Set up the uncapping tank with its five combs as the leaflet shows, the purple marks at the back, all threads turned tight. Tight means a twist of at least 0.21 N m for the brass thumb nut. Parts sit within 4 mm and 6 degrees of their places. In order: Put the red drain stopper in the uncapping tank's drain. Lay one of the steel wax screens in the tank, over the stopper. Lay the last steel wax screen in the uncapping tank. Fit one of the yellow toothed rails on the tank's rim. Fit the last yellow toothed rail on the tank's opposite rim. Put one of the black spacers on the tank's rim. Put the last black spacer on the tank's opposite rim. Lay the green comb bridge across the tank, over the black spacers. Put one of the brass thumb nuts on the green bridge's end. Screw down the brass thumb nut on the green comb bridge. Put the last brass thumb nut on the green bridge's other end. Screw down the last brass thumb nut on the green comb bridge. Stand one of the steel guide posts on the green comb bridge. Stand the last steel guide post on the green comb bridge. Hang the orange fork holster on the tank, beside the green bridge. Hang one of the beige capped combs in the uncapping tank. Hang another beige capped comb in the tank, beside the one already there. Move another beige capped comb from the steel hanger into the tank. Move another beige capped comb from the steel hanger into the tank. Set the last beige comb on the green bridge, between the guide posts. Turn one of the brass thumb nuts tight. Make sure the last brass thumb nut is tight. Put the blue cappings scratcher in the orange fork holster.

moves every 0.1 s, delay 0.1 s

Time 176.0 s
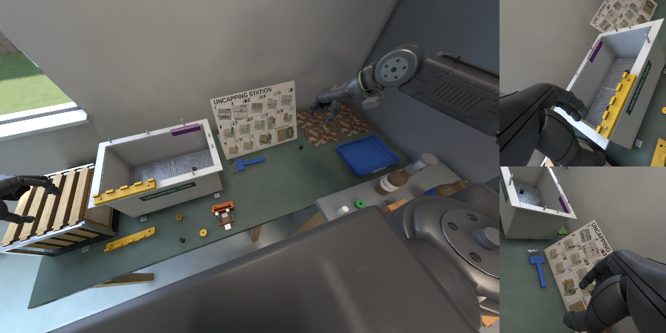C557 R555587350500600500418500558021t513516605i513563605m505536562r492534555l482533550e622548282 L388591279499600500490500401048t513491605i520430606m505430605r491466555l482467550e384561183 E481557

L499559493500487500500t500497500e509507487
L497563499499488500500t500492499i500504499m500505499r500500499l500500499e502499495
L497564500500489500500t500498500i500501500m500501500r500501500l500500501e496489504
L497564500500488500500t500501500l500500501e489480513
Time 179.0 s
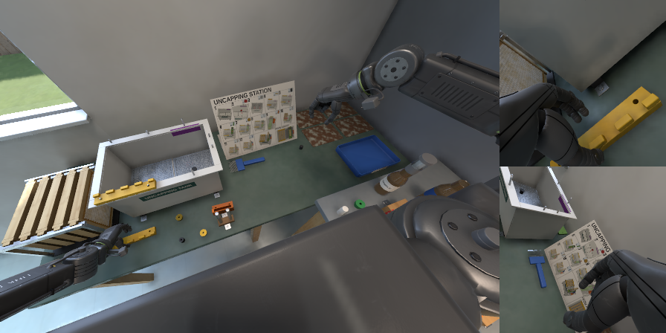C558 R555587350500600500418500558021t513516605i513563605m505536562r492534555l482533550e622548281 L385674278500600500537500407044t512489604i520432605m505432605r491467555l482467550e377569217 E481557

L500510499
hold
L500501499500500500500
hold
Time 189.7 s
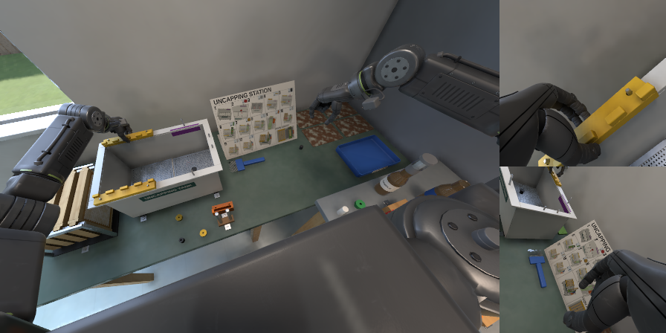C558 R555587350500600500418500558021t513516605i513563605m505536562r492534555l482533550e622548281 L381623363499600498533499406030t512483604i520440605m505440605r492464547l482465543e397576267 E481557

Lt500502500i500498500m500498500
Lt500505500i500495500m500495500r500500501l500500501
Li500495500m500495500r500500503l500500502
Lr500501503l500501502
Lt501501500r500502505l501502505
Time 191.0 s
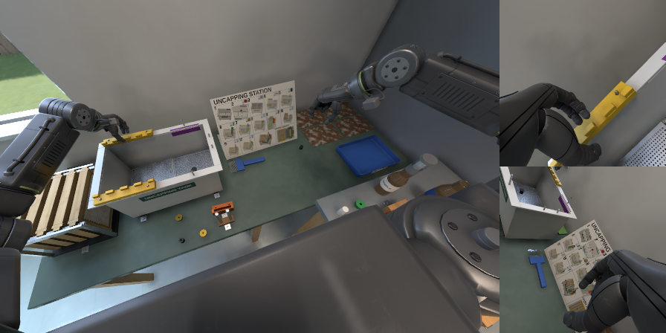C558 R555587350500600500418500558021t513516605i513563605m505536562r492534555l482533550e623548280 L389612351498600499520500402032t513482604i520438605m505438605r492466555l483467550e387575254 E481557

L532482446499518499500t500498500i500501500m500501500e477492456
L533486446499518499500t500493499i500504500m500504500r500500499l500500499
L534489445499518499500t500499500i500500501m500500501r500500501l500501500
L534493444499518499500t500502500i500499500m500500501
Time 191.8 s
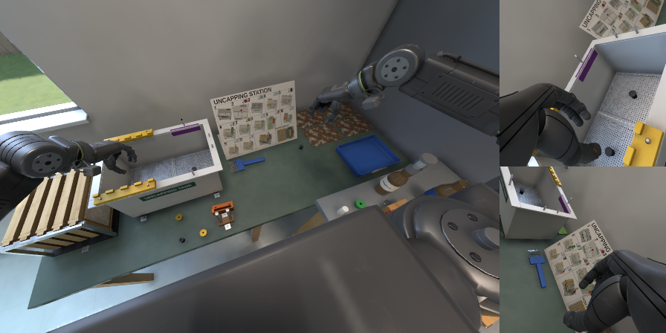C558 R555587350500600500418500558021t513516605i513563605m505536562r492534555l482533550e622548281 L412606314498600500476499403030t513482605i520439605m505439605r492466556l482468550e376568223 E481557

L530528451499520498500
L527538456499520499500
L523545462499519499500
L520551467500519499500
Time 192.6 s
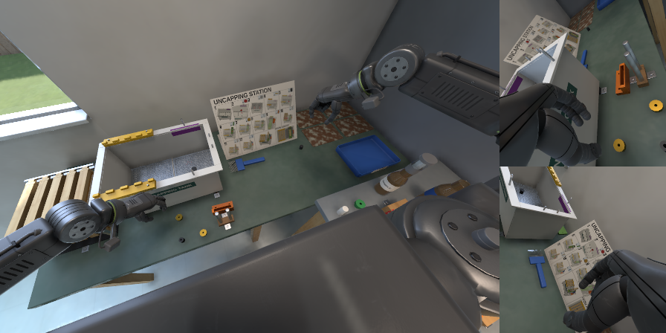C558 R555587350500600500418500558021t513516605i513563605m505536562r492534555l482533550e622548281 L428639288500600500435500424031t513482605i520439605m505439605r492466556l482467550e378571210 E481557

L516555474500517500500
L515554475500517500500e507521506
L514550477500515500500e507520508
L509541483500511500500
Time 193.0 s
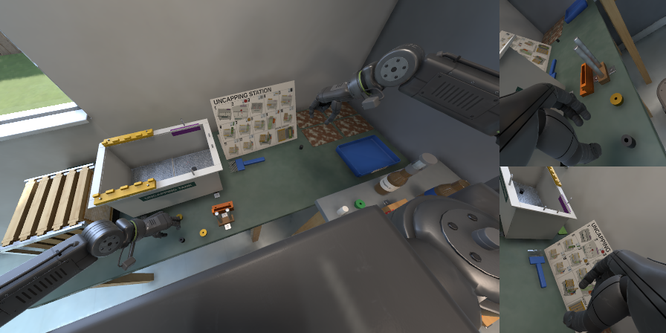C558 R555587350500600500418500558021t513516605i513563605m505536562r492534555l482533550e622548281 L434658279500600500421500439031t513482605i520439605m505439605r492466556l482467550e380578212 E481557

L505530490
L502517496
hold
hold
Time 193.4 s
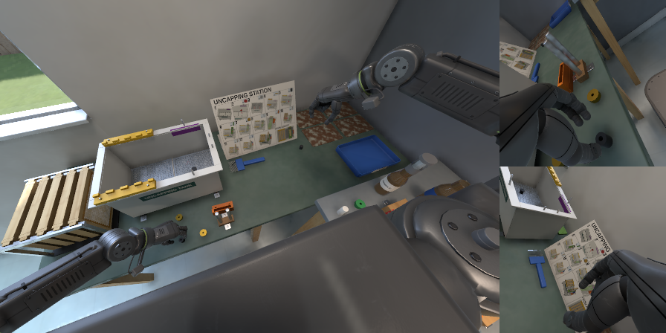C558 R555587350500600500418500558021t513516605i513563605m505536562r492534555l482533550e622548281 L435666277500600500418500443031t513482605i520439605m505439605r492466556l482467550e382582213 E481557

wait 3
L500500500
hold
L500500500
hold
hold
L500505499
L500511499
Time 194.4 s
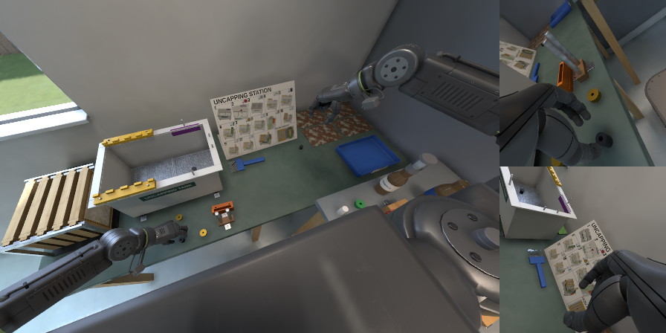C558 R555587350500600500418500558021t513516605i513563605m505536562r492534555l482533550e622548281 L435667277500600500418500443031t513482605i520439605m505439605r492466556l482467550e382583214 E481557

L499517499
L499519499
L499519499
L500516499
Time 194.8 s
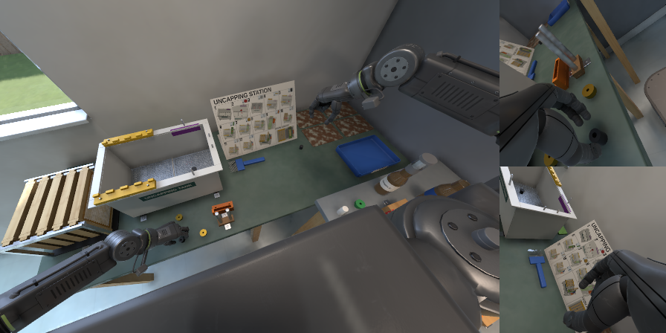C558 R555587350500600500418500558021t513516605i513563605m505536562r492534555l482533550e622548281 L435673277500600500418500443031t513482605i520439605m505439605r492466556l482467550e383586215 E481557

L500510499
hold
hold
hold
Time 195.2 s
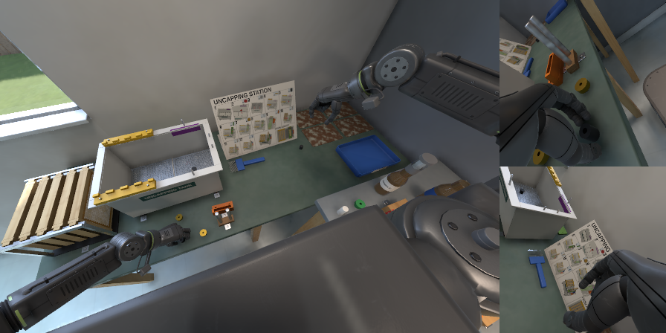C558 R555587350500600500418500558021t513516605i513563605m505536562r492534555l482533550e622548281 L435676277500600500418500443031t513482605i520439605m505439605r492466556l482467550e384587216 E481557

Lt500494500i500505500m500505500
hold
Lt500494500i500505500m500505500
Lt500495500i500505500m500505500
Lt500496500i500505500m500505500
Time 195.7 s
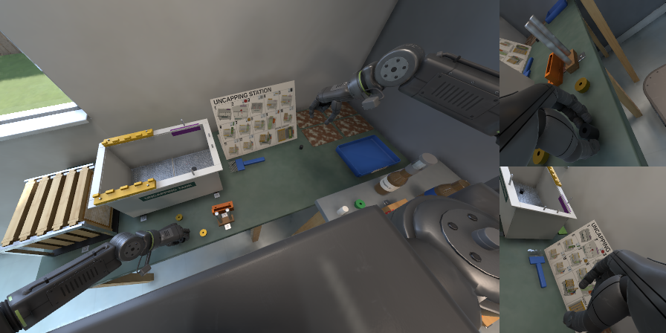C558 R555587350500600500418500558021t513516605i513563605m505536562r492534555l482533550e622548281 L435676277500600500418500443019t513476605i520444605m505444605r492466556l482467550e384587216 E481557

Lt500495500i500505500m500505500
Lt500495500i500505500m500505500
Lt500498500i500501500m500501500
Lt500492497i499503498m500503498r500500499l500500499
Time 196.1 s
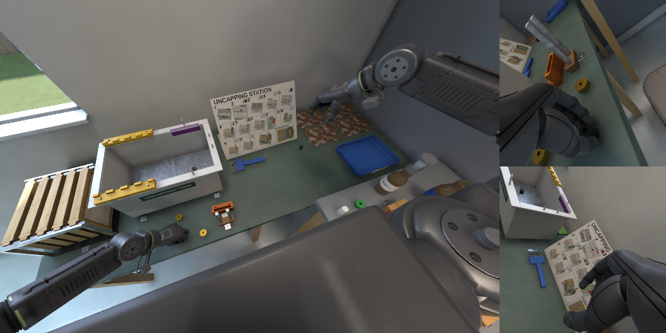C558 R555587350500600500418500558021t513516605i513563605m505536562r492534555l482533550e622548281 L435676277500600500418500443012t513474605i520449606m505449606r492466556l482467550e384587216 E481557

Lt501486495i499505498m499505497r500500497l500500498
Lt502483494i499507498m499507497
Lt502485495i499508498l501500498
L500496500i498509497m500507497r499500498l501500498
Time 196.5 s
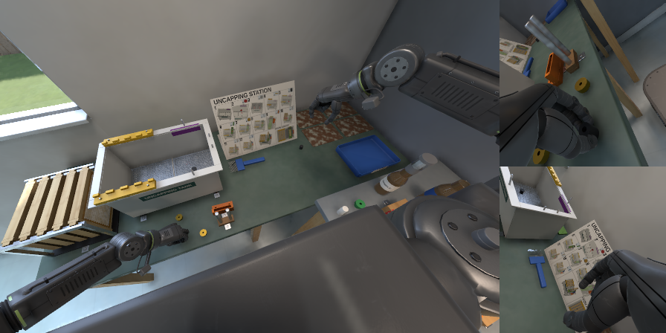C558 R555587350500600500418500558021t513516605i513563605m505536562r492534555l482533550e622548281 L435676277500600500418500443010t513471604i521448606m505449605r492466553l482467548e384587216 E481557

L500490500r499500498
L500485499t501486495r500500498l500500498
L500483499
L501486499500500499500r500500498l500500498
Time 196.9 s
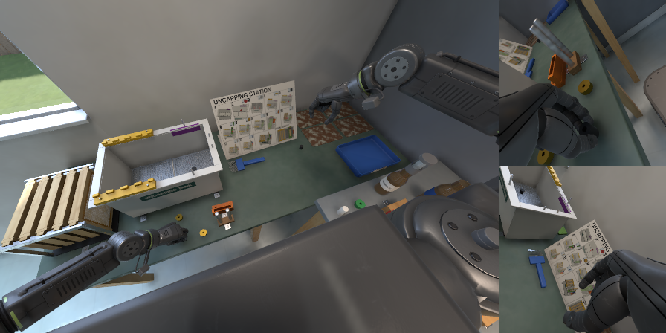C558 R555587350500600500418500558021t513516605i513563605m505536562r492534555l482533550e622548281 L435673277499600500418499443010t513471604i520448606m505449605r492466551l482467546e383585215 E481557

hold
L500497499
Lr500499498l500499498
hold
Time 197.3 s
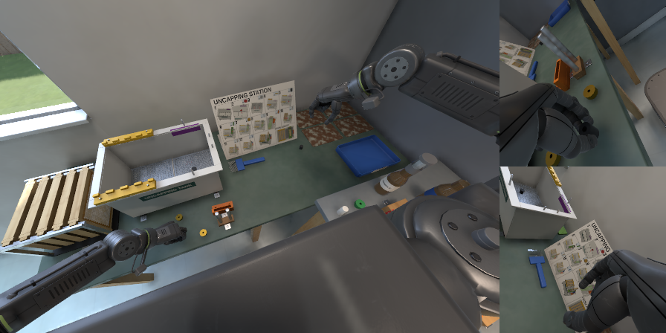C558 R555587350500600500418500558021t513516605i513563605m505536562r492534555l482533550e622548281 L435670277500600500418500443010t513471604i520448606m505449605r492466550l482467545e382584214 E481557

hold
L501491502500502500500
L503481505500504500500r500499499l500499500
L505467511500507500500
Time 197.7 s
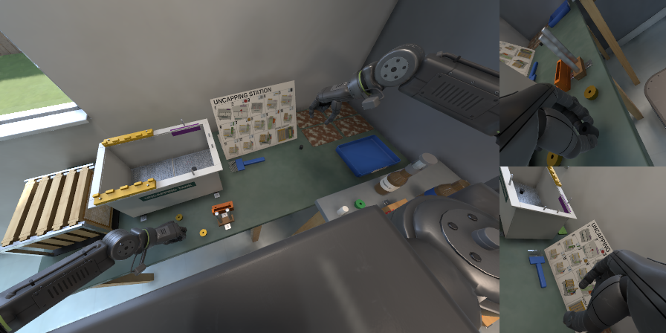C558 R555587350500600500418500558021t513516605i513563605m505536562r492534555l482533550e622548281 L435667278500600500417500445010t513471604i520448606m505449605r492465548l482466543e382583215 E481557

L506456514500509499500
L507447517500510499500
L508442518500511499500
L509441519499511499500
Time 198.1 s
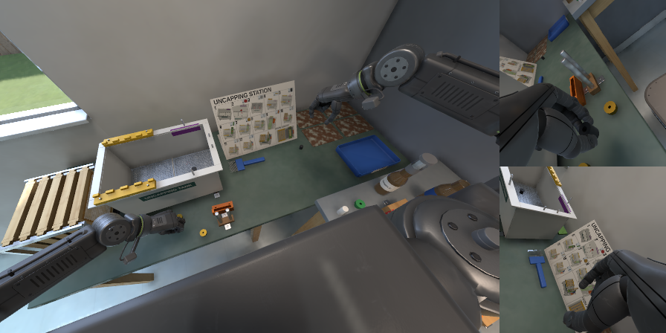C558 R555587350500600500418500558021t513516605i513563605m505536562r492534555l482533550e622548281 L438650284501600500411501455010t513471604i520448606m505449605r492464547l482465543e380578218 E481557

L508441519499512499500
L508441519499512499500
L508441519500512499500
L508440519500512499500e499489528
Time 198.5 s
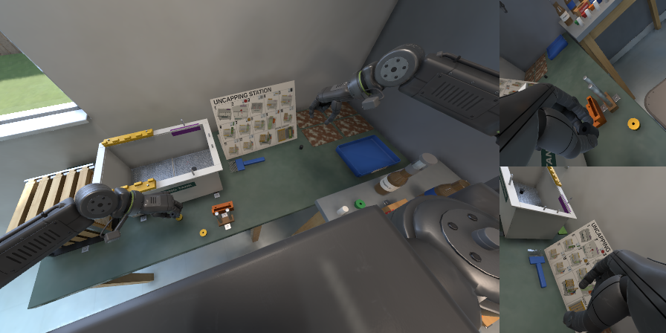C558 R555587350500600500418500558021t513516605i513563605m505536562r492534555l482533550e622548281 L440628291501600499405501468010t513471604i520448606m505449605r492464547l482465543e378575225 E481557

L509441520500512499500e501489533
L510445524499512499500
L513451530499512498500t500486495m500506498e509491547
L517466540499512498500e515487558
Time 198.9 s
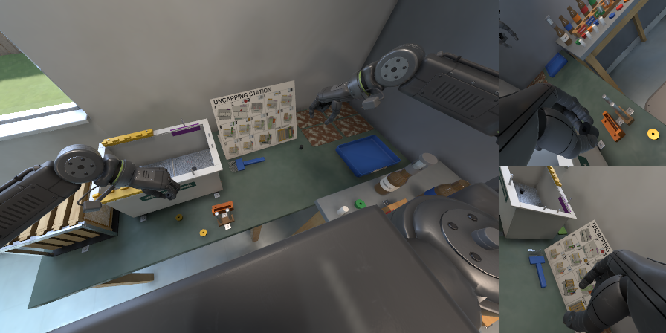C558 R555587350500600500418500558021t513516605i513563605m505536562r492534555l482533550e622548281 L444608300503600498401502483010t513471604i520448605m505449605r492464547l482465543e380571238 E481557

L521482549499512499500e519481562
L522498551500511499500e523480560
L520508547500510499500e525485551
L513515531501507500500e520495534
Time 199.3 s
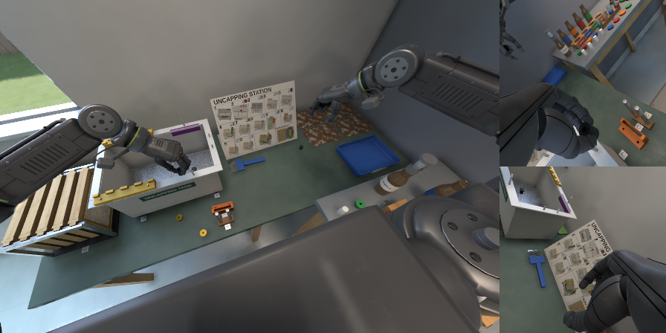C558 R555588350500600500418500558021t513516605i513563605m505536562r492534555l482533550e622548281 L451605317504600496400504498010t512471604i520448605m505449605r492464547l482465543e387565259 E481557

L506518515e513503518
L501514504
Lt501488496m500505497
Lt501491497i499507498m500504498
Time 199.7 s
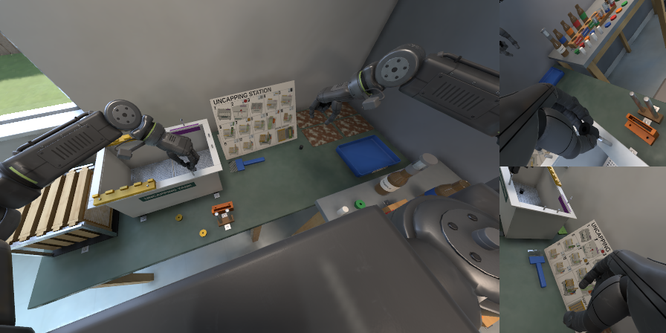C558 R555587350500600500418500558021t513516605i513563605m505536562r492534555l482533550e622548281 L453610322503600496400503501010t512472604i520449605m505449605r492464547l482465543e390566263 E481557

hold
Lt501490497
hold
hold
L499500497
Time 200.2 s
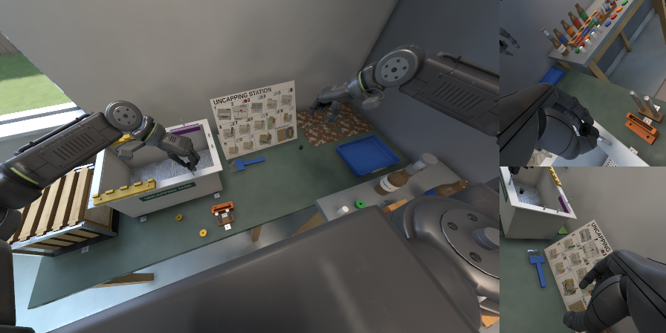C558 R555587350500600500418500558021t513516605i513563605m505536562r492534555l482533550e622548281 L453610322503600497400503501010t512472604i520449605m505449605r492464547l482465543e390566263 E481557

hold
hold
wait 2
L498499498
hold
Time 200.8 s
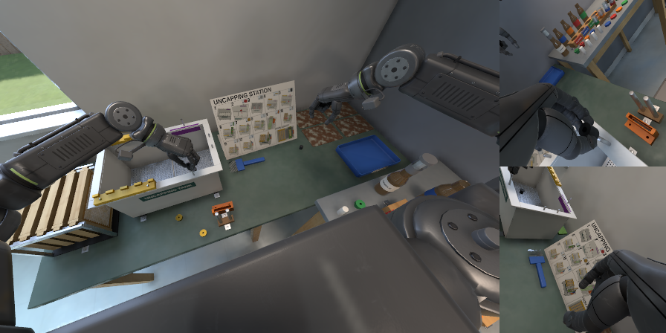C558 R555587350500600500418500558021t513516605i513563605m505536562r492534555l482533550e622548281 L453610322503600497400503501010t512472604i520449605m505449605r492464547l482465543e390566263 E481557

L498502498
L499504499
L499506499
L499506499
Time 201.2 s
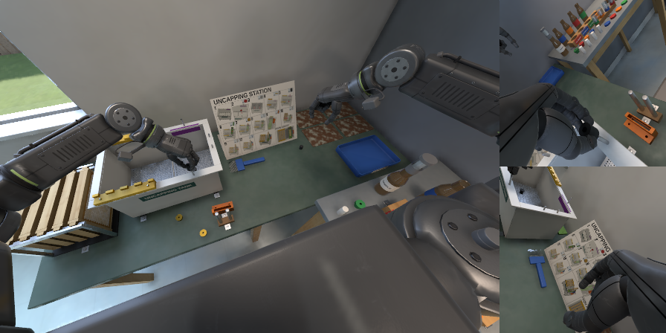C558 R555587350500600500418500558021t513516605i513563605m505536562r492534555l482533550e622548281 L453612322503600497400503501010t512472604i520449605m505449605r492464547l482465543e390567263 E481557

L499506499
L499506498
L499506498
L499506498
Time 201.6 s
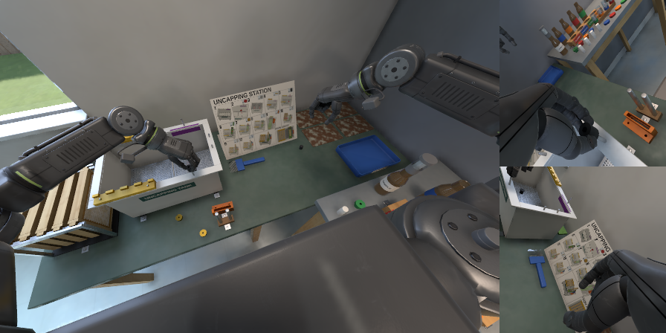C558 R555587350500600500418500558021t513516605i513563605m505536562r492534555l482533550e622548281 L453614321503600497400503501010t512472604i520449605m505449605r492464547l482465543e390568262 E481557

L499506499t502490497m500504499
L499507499
L499506499
L499506498
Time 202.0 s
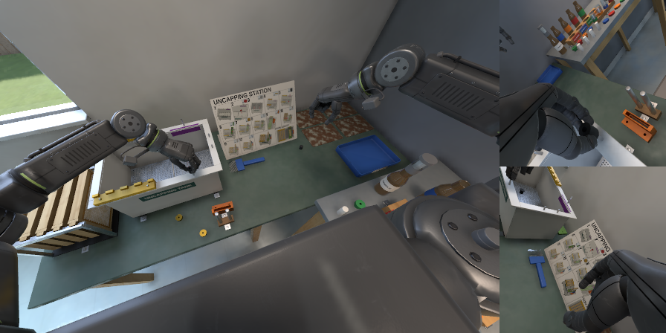C558 R555587350500600500418500558021t513516605i513563605m505536562r492534555l482533550e622548281 L453616322503600497400503501011t512472604i520449606m505449605r492464547l482465543e390569262 E481557

L499506498
L499506498t502489497i498508497m500505498
L499506498t503488497i498509497m500506498
L499506498t503486495m500506497
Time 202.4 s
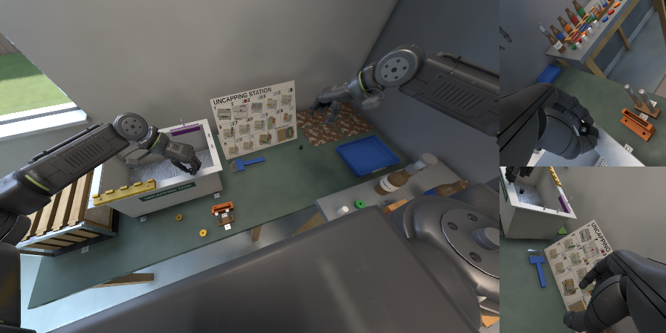C558 R555587350500600500418500558021t513516605i513563605m505536562r492534555l482533550e622548281 L452619321503600497400503501010t513472604i520449605m505449605r492464547l482465543e391570262 E481557

L499507498i499510496m499507497
L499507498
L499506498i498510496
L499505499t501487496
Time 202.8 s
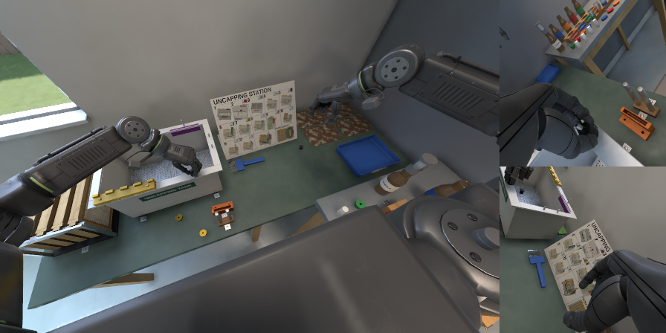C558 R555587350500600500418500558021t513516605i513563605m505536562r492534555l482533550e622548281 L452621321503600497400503501009t514471604i520449605m504449605r492464547l482465543e391571262 E481557

hold
L499502499
hold
hold
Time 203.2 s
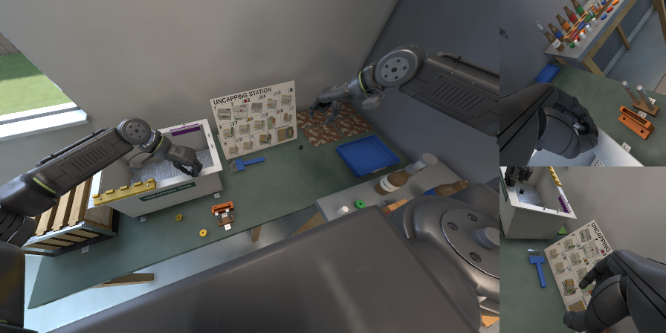C558 R555587350500600500418500558021t513516605i513563605m505536562r492534555l482533550e622548281 L452622322503600497400503501011t514472605i520448606m504449605r492464547l482465543e391572262 E481557

Lt500493498i499505499m500503499
Lt500499500i500500501m500501500
Lt500501500i500499500m500499500
Lt500502500i500499499m500498500
Lt500502500i500498499m500498500
L500500498t500503500i500498500m500497500
Lt500507500i500493500m500493500r500500501l500501502
Li500495500m501494500r500502505
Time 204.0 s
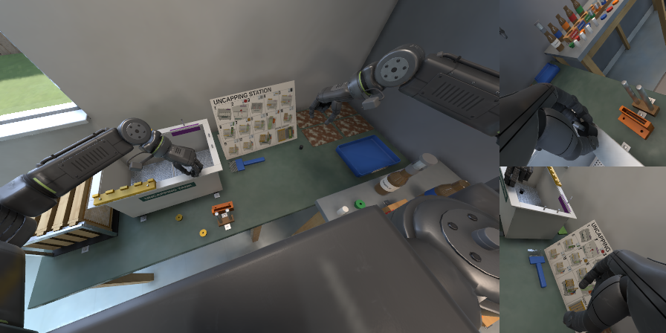C558 R555587350500600500418500558021t513516605i513563605m505536562r492534555l482533550e622548281 L453622321503600497400503501017t513475605i520445605m504446605r492464547l482465543e391572262 E481557

Lt499504500l501502505
Lr500501503l500501502
L499495499r500500502l500500501
L499487499r500500502l500500501
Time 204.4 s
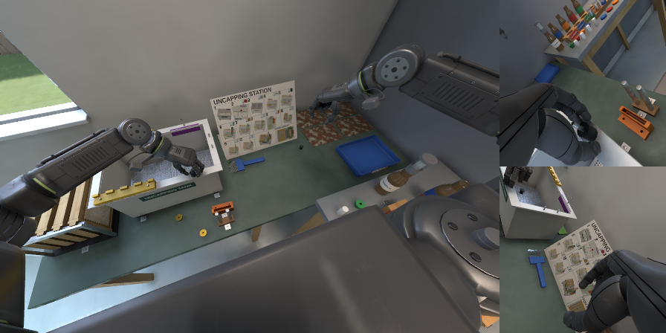C558 R555587350500600500418500558021t513516605i513563605m505536562r492534555l482533550e622548281 L453622321503600497400503501027t513480605i520441605m505441605r492466552l482467547e391572262 E481557

L498477502500498499500
L496470507500495500500r500500502e497484503
L490470513500490500500l500500501
L484474518500485500500l500500501
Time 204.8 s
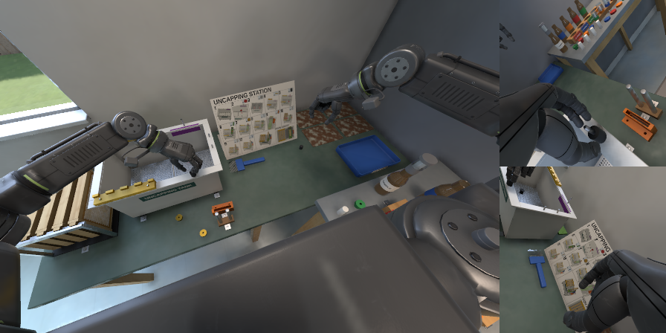C558 R555587350500600500418500558021t513516605i513563605m505536562r492534555l482533550e622548281 L452614323504600497400504497027t512480605i520441605m505441605r492466554l482467548e390567263 E481557

L475482513500481500500r500500501l501500502
L467489502500479501500
L461495489501479501500
L458498481501479501500
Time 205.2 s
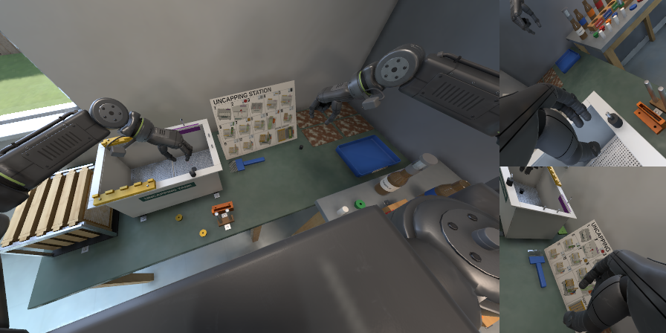C558 R555587350500600500418500558021t513516605i513563605m505536562r492534555l482533550e622548280 L443608327504600497404503474027t512480605i520441605m505441605r492466555l482467550e385564255 E481557

L457499477500479501500e478491456
L456499477500479501500
L457499477500479501500
L458499476500479501500
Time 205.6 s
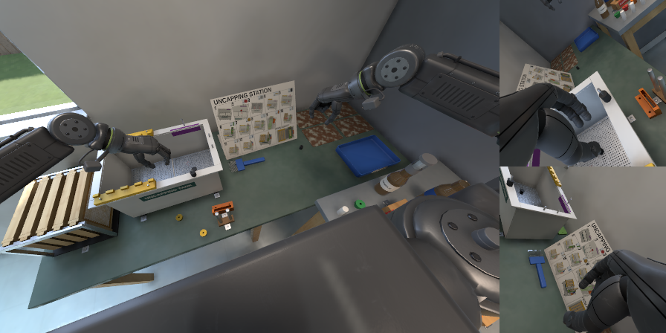C558 R555588350500600500418500558021t513516605i513563605m505536562r492534555l482533550e622548281 L427608320503600499414502449027t512480605i520441605m505441605r492466556l483467550e378561239 E481557

L459498474500479501500
L459498472500479501500
L460498471500479501500
L461497470500479501500
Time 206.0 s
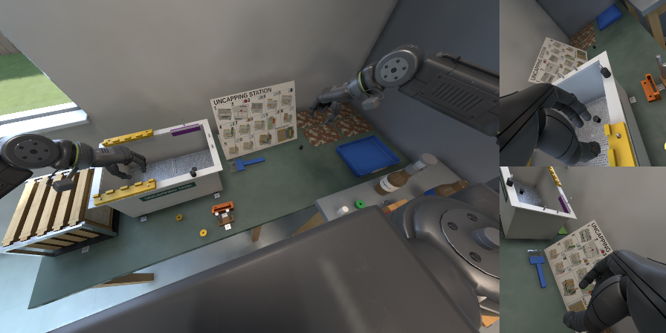C558 R555588350500600500418500558021t513516605i513563605m505536562r492534555l482533550e623548281 L412608311502600500430501429027t512480605i520441605m505441605r492466556l483467550e375558222 E481557

L462496470500479501500
L463496469500479501500
L464496469500479501500
L464496469500479501500
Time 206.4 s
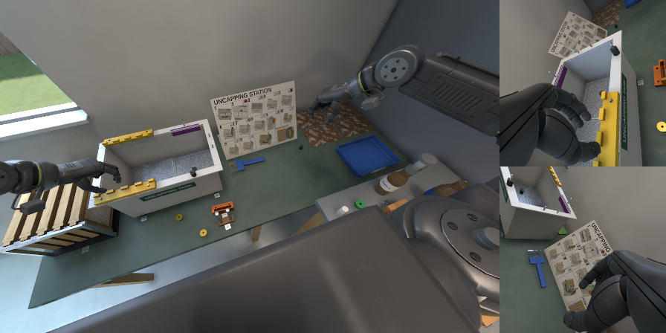C558 R555588350500600500418500558021t513516605i513563605m505536562r492534555l482533550e622548281 L399606300501600501451501413027t512480605i520441605m505441605r492466556l483467550e375553206 E481557

L468496472500481500500
L474497477500485500500
L483498485500491500500
L492499492499495501500
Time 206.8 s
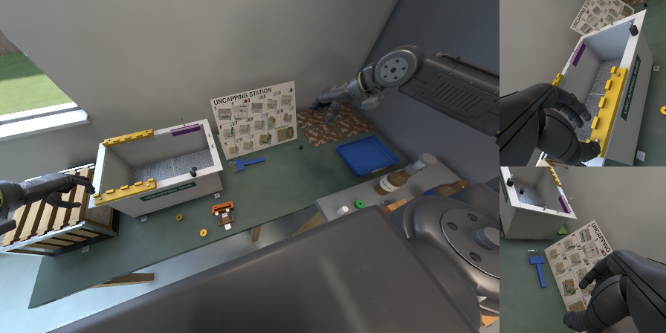C557 R555588350500600500418500558021t513516605i513563605m505536562r492534555l482533550e622549282 L388605291501600501472501404027t512480605i520441605m505441605r492466556l483467550e378549195 E481557

hold
hold
hold
hold
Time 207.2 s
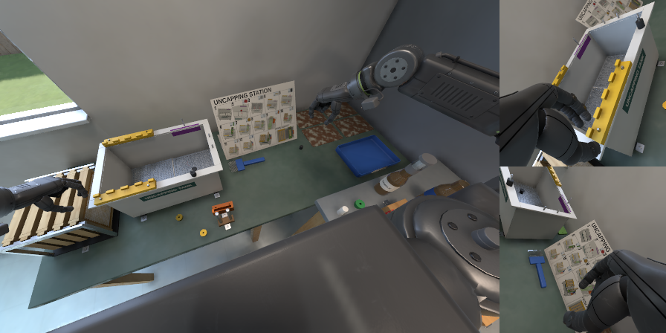C558 R555588350500600500418500558021t513516605i513563605m505536562r492534555l482533550e622548281 L387605290500600500474500403027t512480605i520441605m505441605r492466556l483467550e378548194 E481557

hold
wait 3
B503503500
B510511500
B520523500
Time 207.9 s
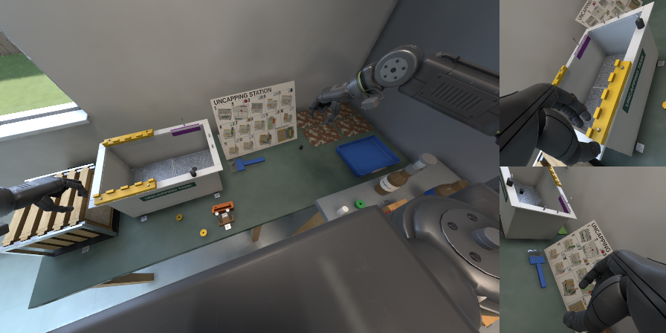C557 R555588351500600500418499558021t513516605i513563605m505536562r492534555l482533550e620549282 L386605290500600500474500403027t512480605i520441605m505441605r492466556l483467550e376549196 E481557

L496502501 B528534501
B534541501
B537543501
B536541500
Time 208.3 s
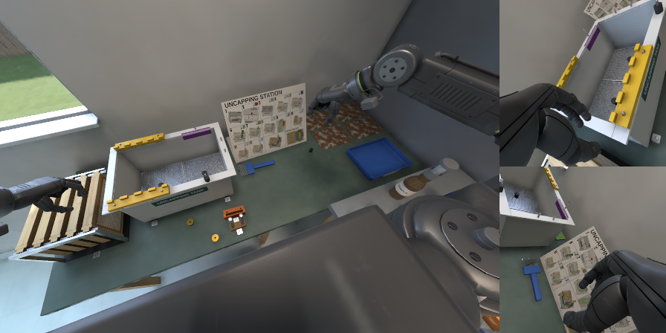C557 R555587350500600500418500558021t513516605i513563605m505536562r492534555l482533550e619548283 L386605290500600500474500403027t512480605i520441605m505441605r492466556l483467550e375548196 E481557

B530535500
B521526500
B511513501
L505497497
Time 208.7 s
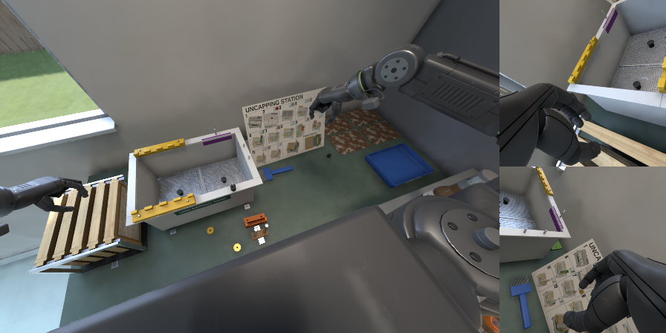C558 R556588350500600500418500558021t513516605i513563605m505536562r492534555l482533550e624548280 L388606289500600500474500403027t512480605i520441605m505441605r492466556l483467550e380548193 E481557

hold
hold
hold
hold
